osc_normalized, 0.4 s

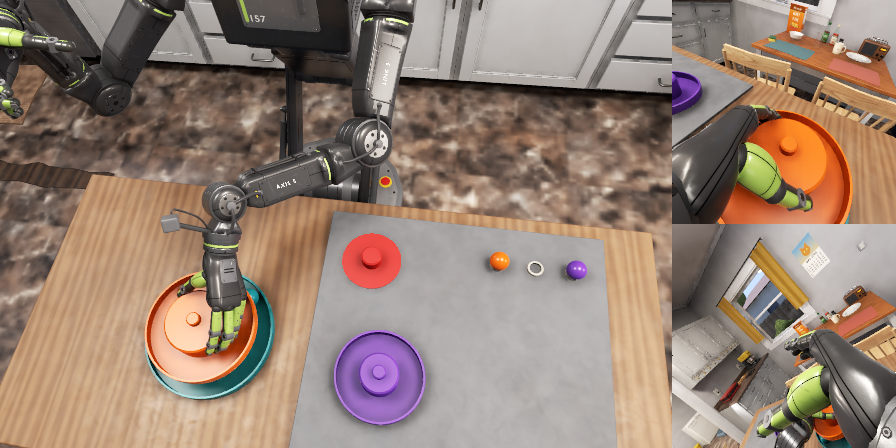R 453 -230 443, 22 98 -5, 96 -21 18, 96, tips 15 -12 123, 21 106 124, 4 106 125, -13 107 122, -28 104 102. L 688 -41 87, 49 -52 -69, -72 -69 0, 96, tips 17 11 123, 22 -113 120, 5 -112 122, -12 -109 121, -28 -103 103. Base. Camera 859 327 939, -42 -16 -89, -19 98 -9

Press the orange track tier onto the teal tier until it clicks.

[-0.011, 0.002, 0.004, 0.000, 0.000, 0.000, -1.00, 0.000, 0.000, 0.000, 0.000, 0.000, 0.000, 0.000, 0.000, 0.000, 0.000, 0.000, 0.000, 0.000, 0.000, 0.000, -0.011, 0.007, -0.113, 0.000, 0.000, 0.000, -0.94, 0.020, -0.052, -0.012, 0.002, -0.021, 0.007, -0.002, -0.031, -0.004, -0.012, -0.038, -0.009, 0.000, 0.000, 0.000, 0.000, 0.000, 0.000]
